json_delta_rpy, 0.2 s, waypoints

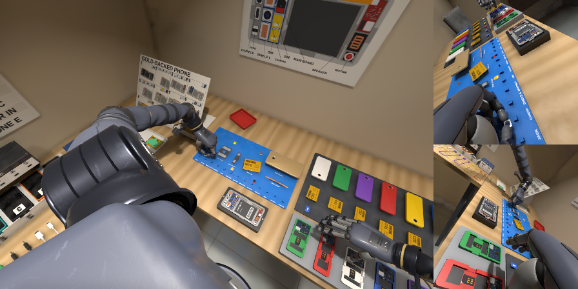R 460 -65 89, -4 26 -97, -13 96 26, 96, tips 15 -12 123, 21 106 124, 4 106 125, -13 107 122, -28 104 102. L 377 486 9, -11 -6 -99, -41 91 -1, 1, tips 17 -34 107, 18 -57 108, 7 -44 69, -10 -40 62, -21 -40 56. Base. Head 51 51. Camera 98 60 715, 39 49 -78, 78 -62 0

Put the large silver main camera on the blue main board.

{"right": {"position": {"x": 0.1, "y": -0.1, "z": 0.0}, "thumb": {"thumb_x": 0.0, "thumb_y": 0.1, "thumb_z": 0.0}}, "left": {"position": {"x": 0.1, "y": 0.2, "z": 1.1}, "rotation": {"roll": -0.1, "pitch": 0.1, "yaw": 0.0}, "grip": 0.00, "thumb": {"thumb_x": 1.0, "thumb_y": -3.0, "thumb_z": -2.0}, "index": {"index_x": 0.0, "index_y": 1.5, "index_z": -0.7}, "middle": {"middle_x": -0.1, "middle_y": 0.0, "middle_z": -0.2}, "ring": {"ring_x": -0.1, "ring_y": 0.4, "ring_z": 0.3}, "little": {"little_x": 0.2, "little_y": -0.2, "little_z": 0.0}}, "base": {"forward": 0.1, "left": 0.0, "turn_left": 0.0}, "head": {"pan": -0.1, "tilt": 0.0}}
